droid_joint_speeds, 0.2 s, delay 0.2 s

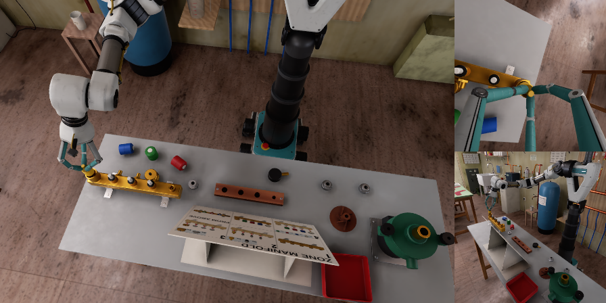R joints 21 63 -18 97 47 -85 114, 563 -613 153, 28 -23 -93, -20 -96 18, 6, tips 0 -10 198, 7 5 198, -8 5 198. Torso joints 471. Base. Camera 825 -108 947, -44 -9 -89, -18 98 -2

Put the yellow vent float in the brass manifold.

[-0.04, -0.04, -0.02, -0.05, -0.05, 0.07, -0.01, 0.97, 0.000, 0.000, 0.000, 0.000, 0.000, 0.000, 0.000, 0.000, 0.000, 0.000, 0.000, 0.000, 0.00]
